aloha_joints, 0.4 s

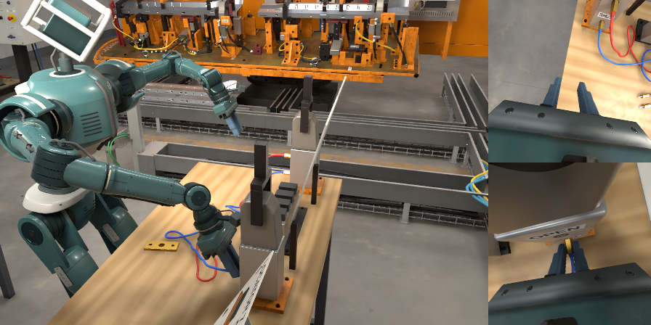R joints 96 40 -118 77 -101 47 -134, 639 -280 53, 46 -1 -89, -1 -100 1, 15. L joints 105 83 -104 125 -107 70 -135, 439 351 155, 45 1 -89, 0 -100 -1, 32. Torso joints 406. Base. Camera 922 -1084 739, -28 86 -43, 95 30 -2
[1.828, 1.447, -1.810, 2.178, -1.867, 1.226, -2.359, 0.29, 1.679, 0.694, -2.066, 1.336, -1.755, 0.813, -2.344, 0.13, 0.406, 0.000, 0.000, 0.000]

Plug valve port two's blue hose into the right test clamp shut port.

[1.828, 1.447, -1.810, 2.178, -1.867, 1.226, -2.359, 0.29, 1.679, 0.694, -2.065, 1.336, -1.753, 0.812, -2.346, 0.29, 0.406, 0.000, 0.000, 0.000]
